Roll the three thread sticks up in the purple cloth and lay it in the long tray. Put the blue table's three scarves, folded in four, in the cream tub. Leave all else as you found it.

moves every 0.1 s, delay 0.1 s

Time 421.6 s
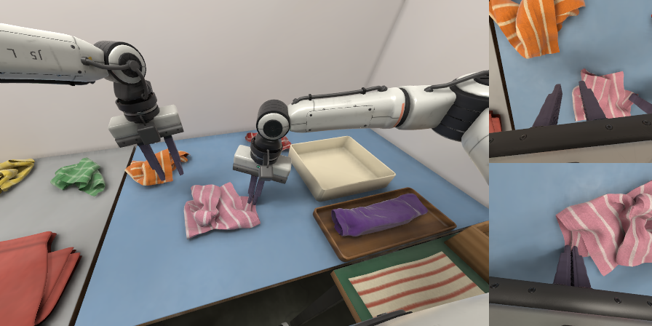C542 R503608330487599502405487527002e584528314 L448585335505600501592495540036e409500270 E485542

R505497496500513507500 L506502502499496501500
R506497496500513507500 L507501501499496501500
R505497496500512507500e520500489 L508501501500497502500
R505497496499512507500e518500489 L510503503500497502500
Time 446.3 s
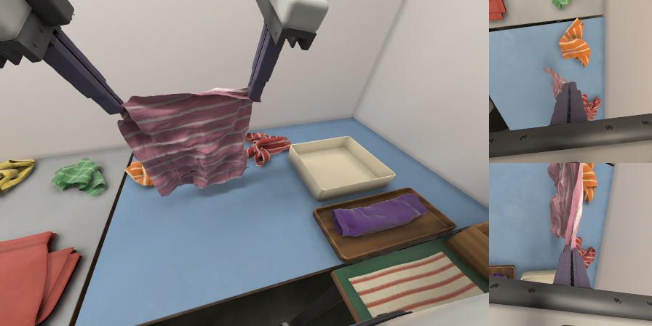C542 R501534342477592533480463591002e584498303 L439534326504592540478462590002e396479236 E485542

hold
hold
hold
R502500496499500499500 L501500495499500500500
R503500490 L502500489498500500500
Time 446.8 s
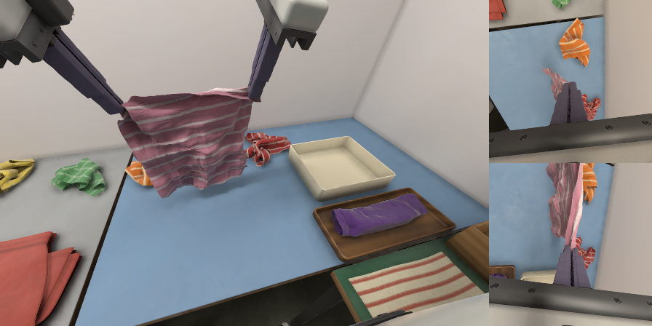C542 R501534342477592532480463591002e584498303 L440534326504592540478462590002e396479236 E485542

R504500483497500499500 L504499483497501500500
R506500477496500498500 L506499477496501499500e495501494
R507499472495500498500 L507499472494500499500e493504495
R507499468494499498500e506495493 L508499469494500499500e494503494
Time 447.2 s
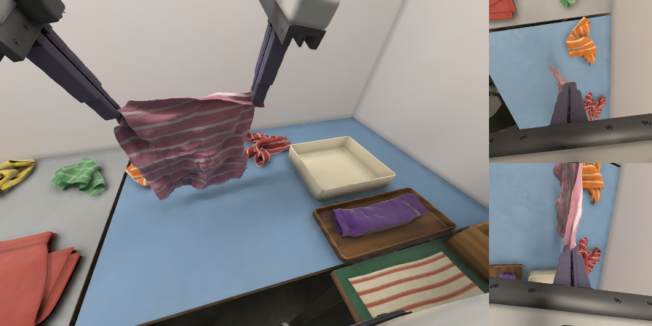C542 R503533333479594528479467592002e586497301 L442534317506593535478467592002e394480233 E485542

R508499468493499498500e505495493 L509499468494500499500e496500491
R508500467493500498500e505496495 L509499468493501499500e498498490
R507501467493500498500 L508500468493501499500
R508502468493499498500 L508501468493500498500
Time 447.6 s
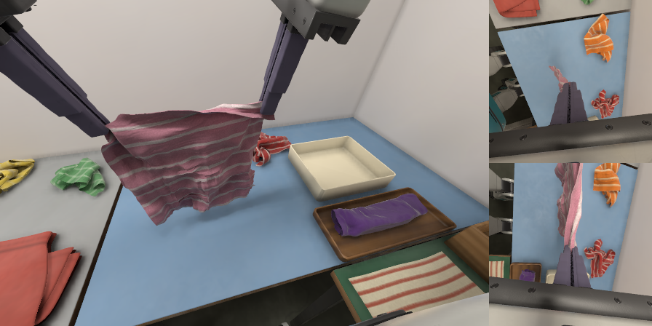C542 R506533320481596520478475594002e588495299 L445533305507596527478475594002e393479230 E485542

R508503468492499498500 L508504468492500498500
R508505468492499498500 L508506468491501498500
R508506468491499498500e504499497 L509506468491501498500
R508507468491500497500e504499497 L508507468491501498500
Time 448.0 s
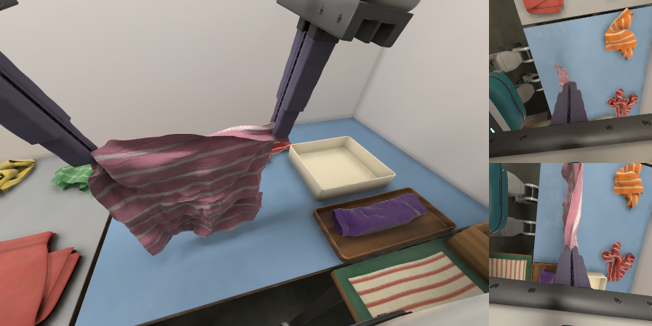C542 R509534306483598510476486596002e590496298 L449535291510598516478486597002e391480226 E485542

R507510473492500498500e504502499 L506509473492501498500
R504513481494499499500e504505501 L504513481494500499500
R501519493496499499500e503507503 L502519494496500499500
R499524505 L499525505
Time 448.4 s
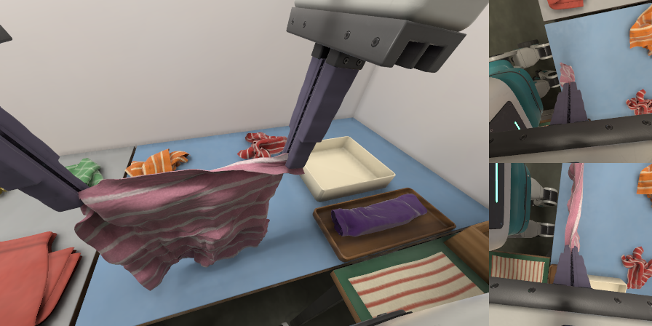C542 R512540294486599498475498597002e593497298 L452540278513599505479498598002e389481225 E485542

R497526514 L497526513
R496525518 L496524518
R495523520 L495523520
R495522521 L494523521
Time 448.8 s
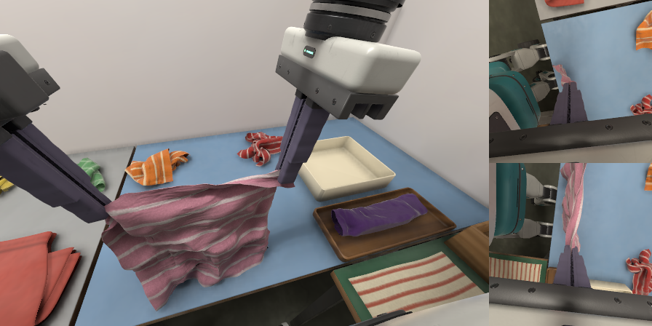C542 R511550299487599497475500597002e593502300 L451550283513599503479500598002e388483229 E485542

R495523522 L494523522
R495522522e496509507 L495522522
R494522522e495507506 L495522521
R494522521 L495522521
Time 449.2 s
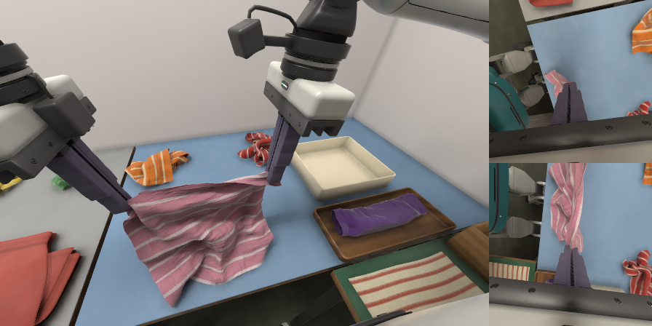C542 R509560308487599497475500597002e591507304 L448560293513599503479500598002e388487237 E485542

R495522521 L494522522e504505515
R495522521 L494522522
R495522521 L495522521
R495523522 L495522521
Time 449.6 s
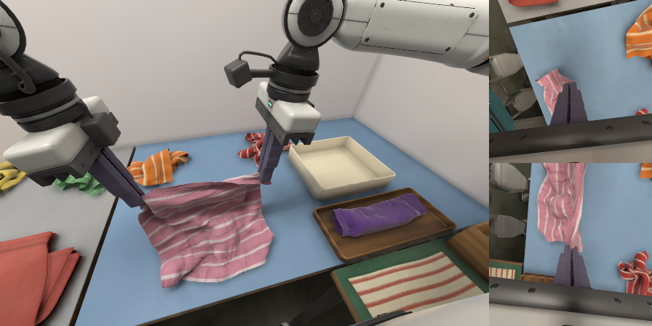C542 R506570318487599497475500597002e589511307 L446570303513599503479500598002e389490244 E485542

R494523522 L494522521
R495522521 L495522521
R495522521 L495522521
R495522522e490508506 L495522522
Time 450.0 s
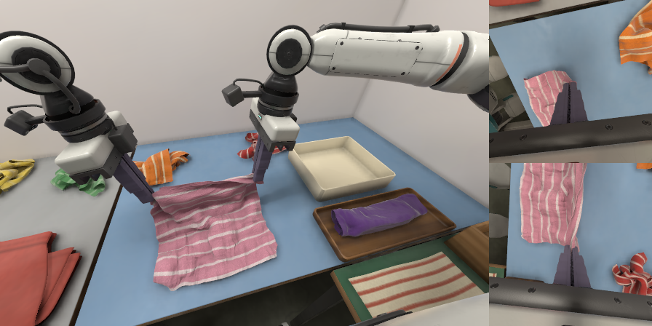C542 R504580328487599497475500597002e585516311 L444580312513599503479500598002e391495252 E485542

R494522522e489507506 L494522522
R495522521 L494522521
R495522521 L495522521
R495522522 L495522522
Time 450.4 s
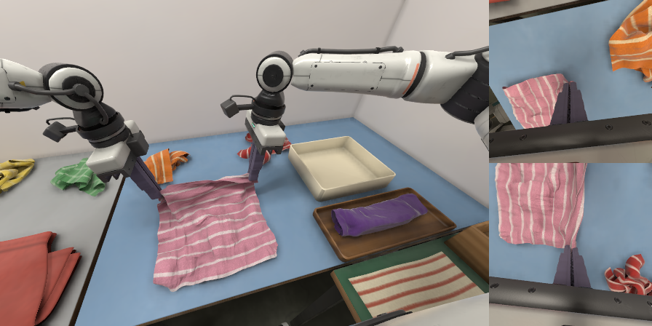C542 R501592339487599497475500597002e579522314 L441592323513599503479500598002e394503261 E485542

R494521522 L494522522500500501500
R495521521501500499500 L494522522
R495519519501500497500 L495519520500500503500
R496517517501501496500 L496516517500500504500e510517515
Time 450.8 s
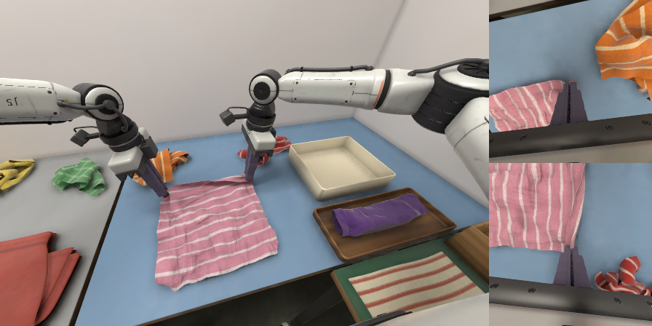C542 R499600347488599497475500597002e574526317 L438600332513599502479500598002e397509267 E485542

R497512513502501496500 L497512513500500504500e507515511
R498508509502500497500 L498508509500500503500
R499503505 L499503504500500502500
hold
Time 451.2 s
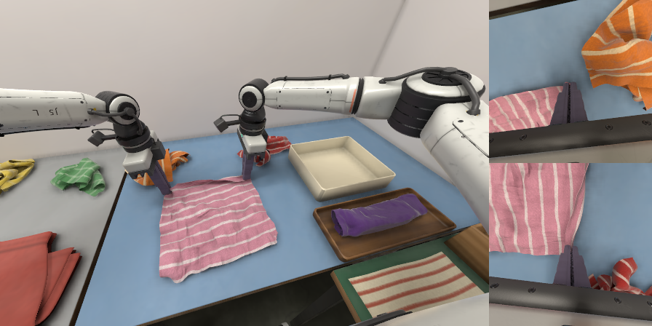C542 R497606353493600499475500597002e567529318 L437606338507600502479500598002e401515273 E485542

hold
L500500500
R500500500
hold
R500497499 L501496499
R501493498500499500500 L501491497
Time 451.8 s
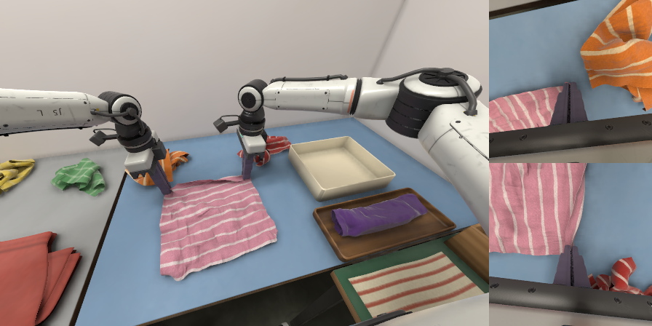C542 R497606353493600499475499597002e567528318 L437606338507600502479500598002e401514273 E485542

R501487496501498500500 L502486495500499500500
R501483494501498500500e505487497 L502481493
R502482491502498500500 L503478490
R503482489502498500500 L505478486500500501500
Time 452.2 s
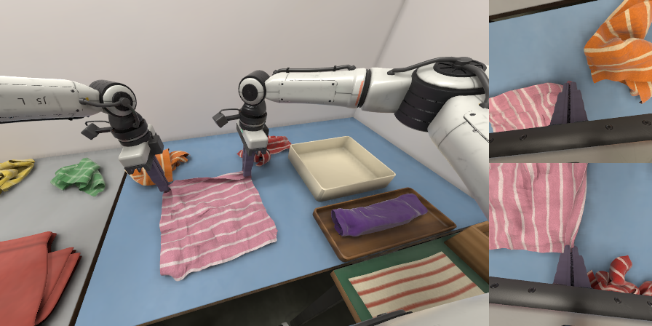C542 R498599351493600501472497596002e570524317 L438598334507600502478500598002e400509270 E485542

R504483486502497500500 L506480482500499501500
R505485484502497500500 L507482479
R505487483502498500500 L507486477
R506490482501498500500 L508489476
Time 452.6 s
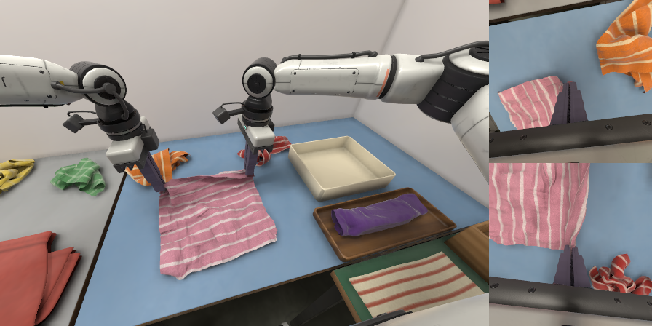C542 R500592344493600505469493595002e575520315 L441590325506600502477499597002e397502264 E485542

R506493481501498500500 L509491475499500500500
R507495480502498500500 L509493474
R506497480502498499500e511494495 L508496473
R506499480502498499500e509493495 L508499473499499501500
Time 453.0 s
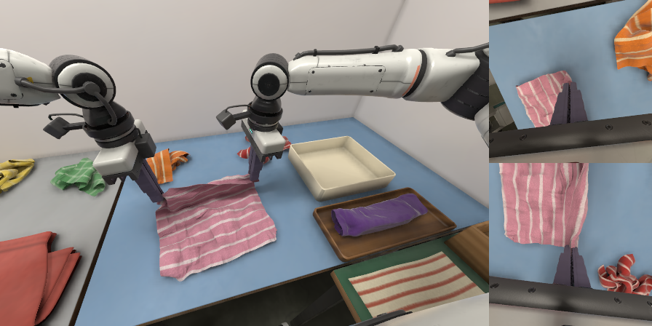C542 R503590336492599508466490594002e580518313 L445587315505600502477499597002e395498259 E485542

R506502480502498500500 L508503473
R507504480502498500500 L509505473
R506506480502498500500 L509507474
R505509481502497500500 L508510475
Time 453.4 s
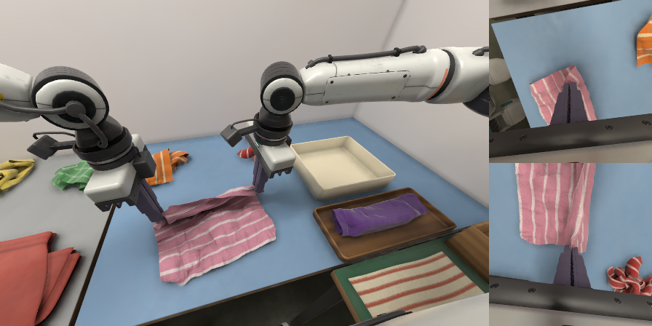C542 R505591327492599511464487592002e584517311 L449588303504600502476499597002e393495255 E485542

R505512483502497500500 L507514476
R505514484502498499500 L507516478e504496500
R505516485502498499500 L507519481499499501500e506497504
R504518488502497500500 L506521484e506501507
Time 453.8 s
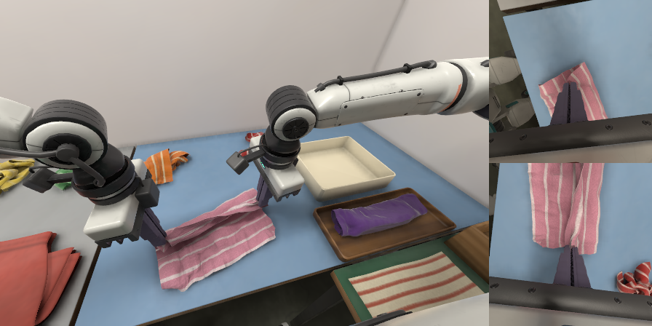C542 R508597319493599515460483590002e587519311 L452596292504600501476500597002e394493255 E485542

R503518492502497500500 L504521488
R502517494502498500500 L502520492
R501513496502499500500 L502516494
R501509497 L501511496
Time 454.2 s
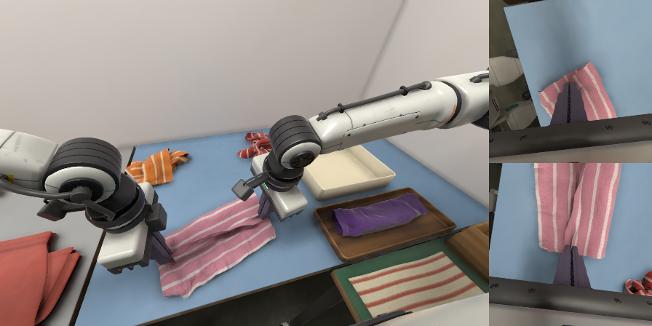C542 R509604316492598518457480588002e587522311 L454604288503600501475500597002e396495258 E485542

Re498498500
hold
R500500500 L500500500
hold
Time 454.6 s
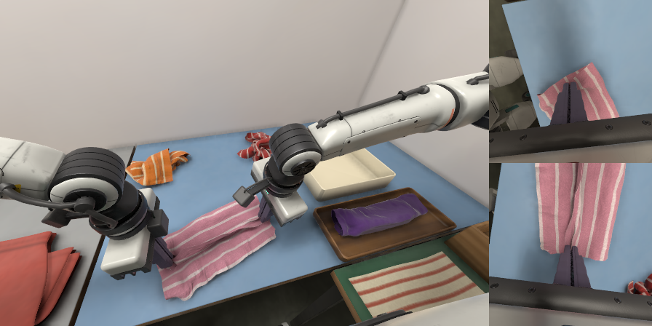C542 R509606315492598518457480588002e587521311 L454605288503600501475500597002e396495258 E485542

hold
R500498501 L500496501
R500496501500499500500 L500492503500501500500
R499494502 L499487505500502500500
R499492503499500501500 L499482506500503500500
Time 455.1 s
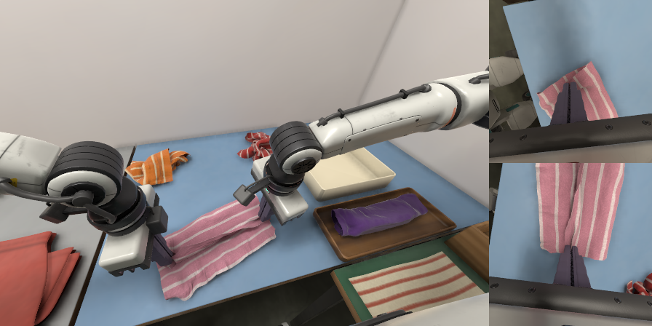C542 R509604316492598518456480588002e587521311 L454603288504600501477500597002e396495258 E485542

R499491503 L498478508500504500500
R499490503498500501500 L498476509500504500500
R499491503 L498477512501503500500
R499492504498499501500 L498478514501502499500
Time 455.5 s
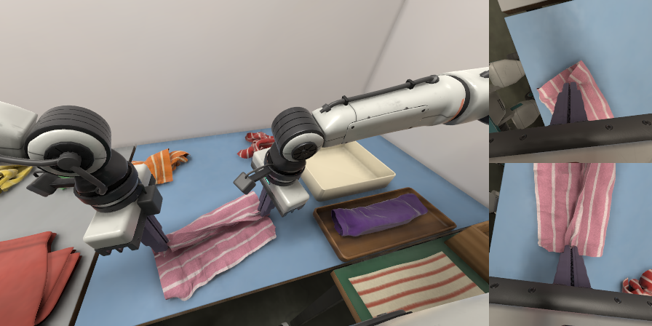C542 R509600317490598516457482588002e589520310 L453592293504600501482499598002e394493254 E485542

R499493504498499501500 L498478515500502498500
R499493503498500501500 L498479515
R499494502499500501500 L500483510500501499500
R499497501499499500500 L502488502501502500500
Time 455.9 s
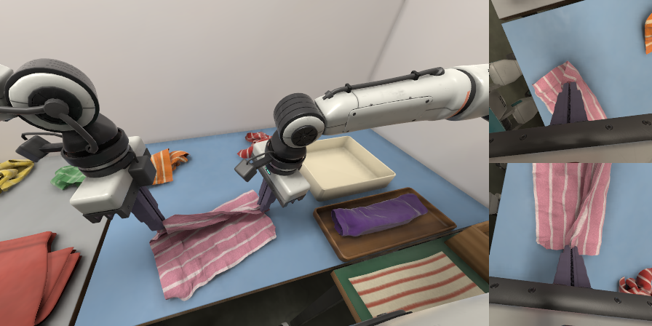C542 R508597318489599513456484588002e590519310 L452584299506600501484500599002e393493252 E485542

R500500500 L504496490501502500500
R501503498500498499500 L507504480500502501500
R501505497501497499500 L508509477500502501500
R500506498501498499500 L508512478500503501500
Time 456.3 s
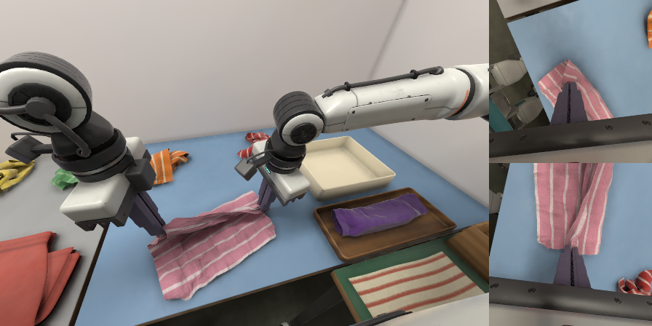C542 R508597318489599512454484587002e590519310 L455583293505600502488499599002e393491251 E485542

R500507497500498498500 L507515479499502501500
R501507497500498498500 L507517481499502501500
R501507498501498499500 L506518482500502501500
R501508497501498499500 L506519484500502500500e508498506
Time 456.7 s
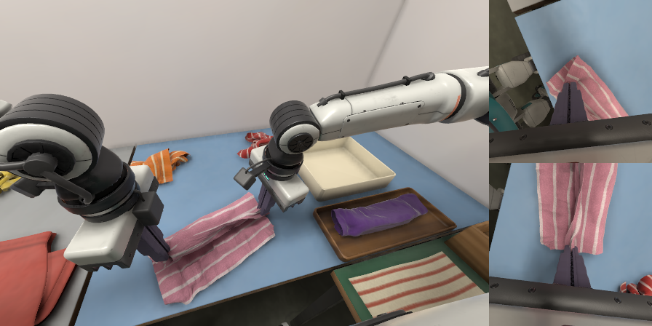C542 R508601317491599513451484585002e588520311 L458591283503600502491499600002e395490252 E485542

R501508497500498499500 L505522487499502500500
R501507498500498499500 L504524490499502500500
R500507499500498499500 L503522492500502500500
R500506499 L503519494
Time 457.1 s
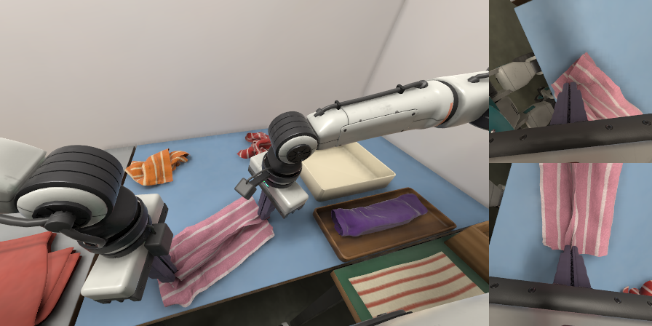C542 R509604316492599513448485584002e587522311 L460601278503600501494499600002e399491257 E485542

R500504499500499499500 L502515495500501500500
R500503499 L501510497
L500505498500501500500
hold
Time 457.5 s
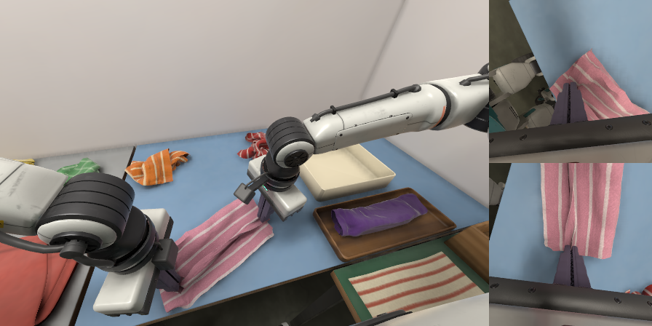C542 R509606316493599513447486584002e587522312 L461606277503600501495499600002e401492260 E485542

hold
hold
R501502499497499498500 L500500500500500501500
R501503499494498496500 L500501501499500502500
R501504499492498495500 L500501502499500502500
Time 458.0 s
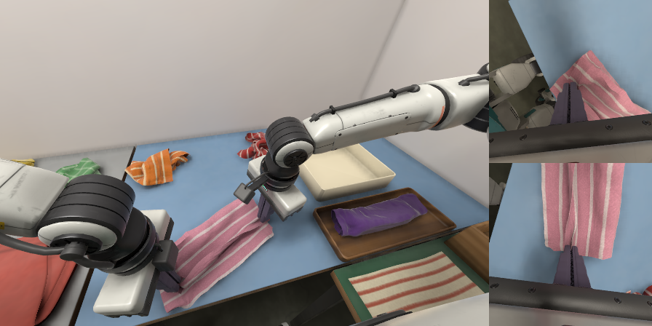C542 R509606315495599509446489583002e585523313 L461606277502600501496499600002e402492261 E485542

R501504498492498496500 L499501501499500502500
R501502498495499498500
hold
hold
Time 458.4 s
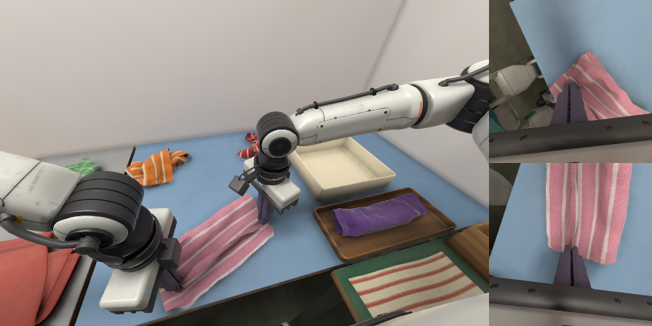C542 R509607315500600500444500583002e583524314 L460606277500600500496500600002e403492261 E485542

R500500500500500500534 L500501501500500500540
R501500499e500495499 L499501501500500500540
R502500497e500496499 L499501501500500500540
R503500496 L499500502501500500540
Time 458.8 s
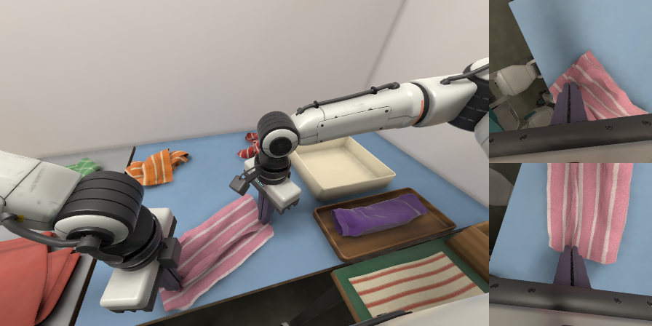C542 R510607314500600500444500583002e583523313 L460606278500600500496500600003e403493262 E485542

R503500496 L499500503501500500538
R503500496 L498500502500500500500
R502500497500500499500
R502500498 L500501501
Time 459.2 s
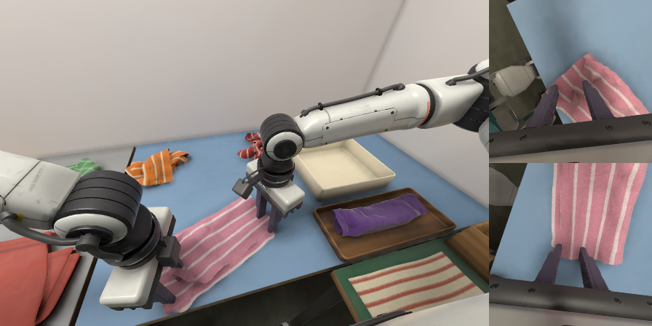C542 R511607312500600500444500583036e584523313 L460607278500600500496500600050e403493261 E485542

R501500498
L500500501
hold
hold
R500497500 L502500500500501500500
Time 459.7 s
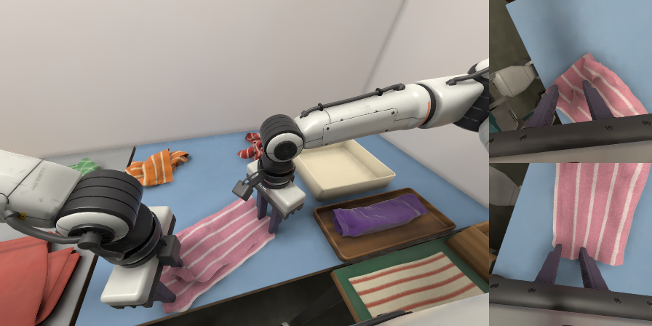C542 R511607312501600500444500583036e584523313 L460607279500600500496500600050e403493262 E485542

R500494500500501500500 L504500500500502500500
R500492500500502500500 L505500500500503500500
R500490500500503501500 L506500500500504500500
R500490500500505501500 L505500496
